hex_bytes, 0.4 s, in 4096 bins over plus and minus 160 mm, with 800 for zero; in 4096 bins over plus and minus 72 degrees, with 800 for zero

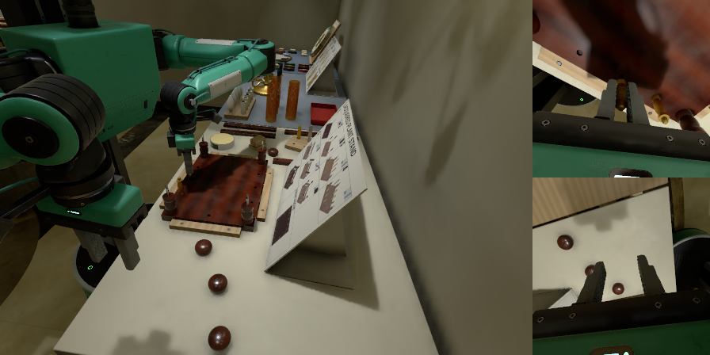R -199 326 246, 0 100 0, -98 0 21, 43. L -203 449 659, 0 100 0, 28 0 -96, 14. Base. Camera 514, 3 58 81, 100 -5 0

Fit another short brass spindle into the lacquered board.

8008008008008008009C380280186D80380E800FFF800800800
